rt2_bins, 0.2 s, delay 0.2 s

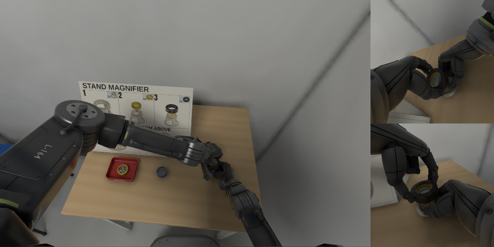R 406 -108 12, 40 66 -64, 86 -51 0, 9, tips 15 24 105, 13 53 105, 5 36 63, -8 34 55, -18 33 50. L 419 -100 57, 1 0 -100, -60 80 0, 49, tips 15 -10 104, 18 -73 105, 4 -70 105, -8 -36 47, -18 -35 43. Base. Head 0 54. Camera 124 -1 710, 59 0 -81, 0 -100 0

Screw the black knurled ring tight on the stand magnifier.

0 128 128 128 128 128 128 211 128 128 128 128 129 127 128 128 128 128 128 128 128 128 128 128 128 128 128 128 128 147 126 128 127 128 128 128 128 128 128 128 128 128 128 128 128 128 128 128 128 128
